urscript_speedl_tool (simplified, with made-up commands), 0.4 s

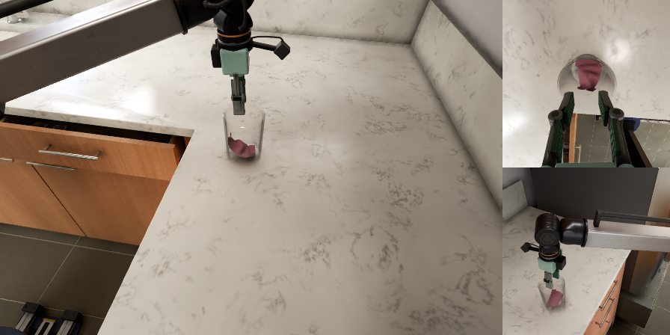R -18 362 550, 6 100 0, -3 0 -100, 37. Camera 1504, 2 72 69, 100 -2 0

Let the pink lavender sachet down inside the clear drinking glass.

speedl(in_tool([-0.108, 0.001, -0.080, 0.00, 0.56, 0.00]), a=5)
rq_move(2)
